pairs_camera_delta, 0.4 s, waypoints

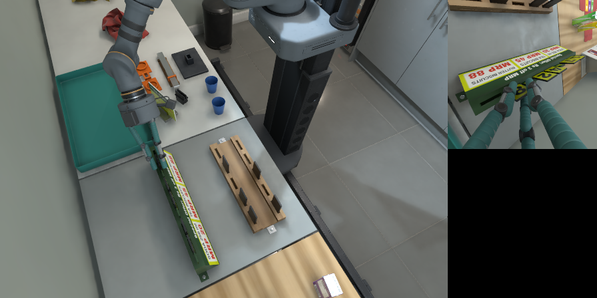R -189 42 863, 25 89 38, 75 7 -66, 22. Camera 1722, 0 -53 -85

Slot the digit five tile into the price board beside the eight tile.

position x=+2 y=-8 z=-16 grip=+10
